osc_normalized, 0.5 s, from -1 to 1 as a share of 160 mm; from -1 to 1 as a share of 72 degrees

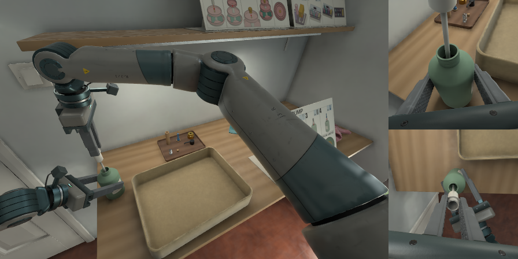R 565 195 248, 8 11 -99, -99 -6 -9, 23. L 581 197 65, 58 -58 -57, -71 -71 0, 71. Head -14 36. Camera 140 -18 586, 78 -20 -59, -24 -97 0

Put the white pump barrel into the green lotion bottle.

[0.041, 0.014, -0.212, -0.019, 0.049, 0.000, 0.70, 0.000, 0.000, 0.000, 0.000, 0.000, 0.000, 0.05, 0.000, 0.000]
